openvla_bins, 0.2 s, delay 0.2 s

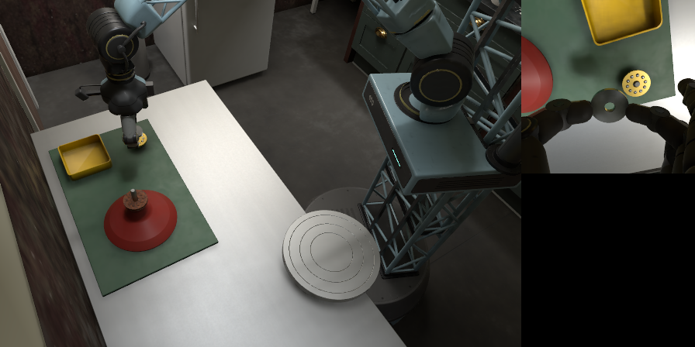R -321 -106 1030, -10 60 79, -20 -79 58, 38, tips 0 -30 158, 30 95 176, 0 31 161, -30 101 174. Camera 892, 8 -61 -79

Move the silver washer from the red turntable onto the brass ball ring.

125 120 140 127 130 130 38 128 128 128 128 128 128 128 128 128 128 128 128
